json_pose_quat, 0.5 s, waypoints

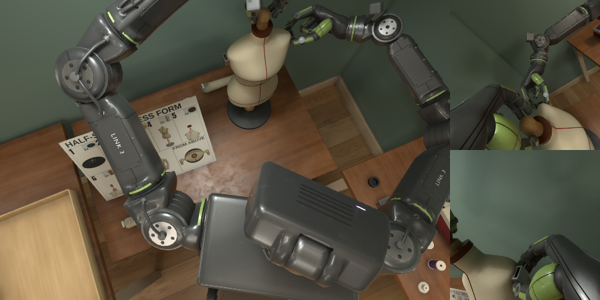R 547 -5 411, -46 81 -35, 87 50 1, 19, tips 16 28 125, 24 63 125, 7 63 125, -10 43 56, -22 42 51. L 499 78 541, 0 1 -100, -57 82 1, 32, tips 15 -23 124, 24 -71 125, 6 -70 125, -10 -42 57, -22 -41 52. Base. Camera 37 95 1109, 25 5 -97, 13 -99 -1
{"right": {"position": [0.547, -0.005, 0.411], "rotation": [0.492, -0.411, -0.711, -0.288], "gripper": 0.019, "thumb": [0.016, 0.028, 0.125], "index": [0.024, 0.063, 0.125], "middle": [0.007, 0.063, 0.125], "ring": [-0.010, 0.043, 0.056], "little": [-0.022, 0.042, 0.051]}, "left": {"position": [0.499, 0.078, 0.541], "rotation": [0.000, -0.297, 0.955, 0.003], "gripper": 0.032, "thumb": [0.015, -0.023, 0.124], "index": [0.024, -0.071, 0.125], "middle": [0.006, -0.070, 0.125], "ring": [-0.010, -0.042, 0.057], "little": [-0.022, -0.041, 0.052]}, "base": [0.000, 0.000, 0.000]}

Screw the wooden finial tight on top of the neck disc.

{"right": {"position": [0.547, -0.006, 0.411], "rotation": [0.493, -0.411, -0.711, -0.289], "gripper": 0.005, "thumb": [0.017, 0.042, 0.121], "index": [0.023, 0.058, 0.124], "middle": [0.006, 0.055, 0.122], "little": [-0.021, 0.041, 0.052]}, "left": {"position": [0.500, 0.077, 0.541], "rotation": [0.000, -0.753, 0.658, 0.002], "gripper": 0.031, "thumb": [0.016, -0.025, 0.124], "index": [0.024, -0.068, 0.125], "middle": [0.006, -0.069, 0.125], "ring": [-0.010, -0.041, 0.064], "little": [-0.021, -0.040, 0.059]}}
